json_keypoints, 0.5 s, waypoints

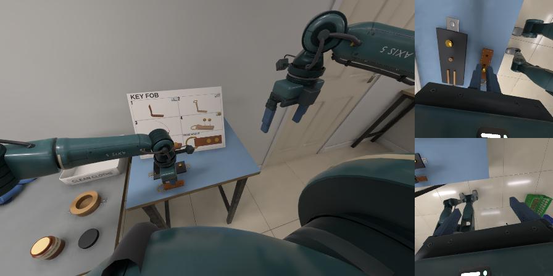R 320 -358 288, 0 0 -100, 0 -100 0, 110. L 423 -22 40, 1 0 -100, -99 14 -1, 12. Base. Camera 106 -33 525, 68 -29 -68, -39 -92 0
{"right": {"points": [320.2, -358.2, 407.8, 320.2, -293.4, 287.7, 320.1, -423.4, 287.9]}, "left": {"points": [422.1, -21.7, 160.0, 407.5, -19.8, 39.8, 439.1, -24.2, 40.1]}, "base": [0.0, 0.0, 0.000]}

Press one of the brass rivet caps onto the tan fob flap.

{"right": {"points": [320.2, -358.2, 407.6, 320.2, -293.4, 287.5, 320.1, -423.4, 287.7]}, "left": {"points": [421.7, -20.3, 155.1, 411.5, -20.1, 35.2, 431.3, -22.9, 35.1]}, "base": [-0.2, 0.2, 0.000]}
